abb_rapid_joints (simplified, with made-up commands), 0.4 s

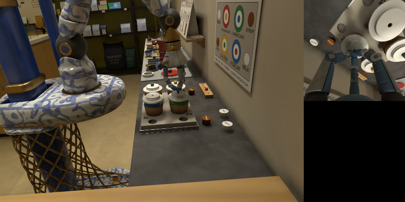R joints 7 21 1 122 0 33 -114, 453 -41 142, 7 -1 -100, -31 95 -3, 9, tips 0 -12 146, 11 6 147, -11 6 147. Torso joints 529. Base. Camera 369 -808 453, -3 90 -43, 100 -1 -9
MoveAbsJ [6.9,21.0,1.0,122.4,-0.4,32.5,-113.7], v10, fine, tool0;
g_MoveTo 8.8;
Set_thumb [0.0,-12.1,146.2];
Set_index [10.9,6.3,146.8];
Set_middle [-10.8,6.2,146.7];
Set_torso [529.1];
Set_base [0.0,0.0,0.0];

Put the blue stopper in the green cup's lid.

MoveAbsJ [7.0,22.3,1.0,122.8,-0.5,30.8,-113.7], v30, fine, tool0;
g_MoveTo 0.0;
Set_thumb [0.0,-1.8,140.7];
Set_index [-3.6,-2.1,138.0];
Set_middle [3.9,-1.9,138.0];
Set_base [0.0,0.1,0.0];
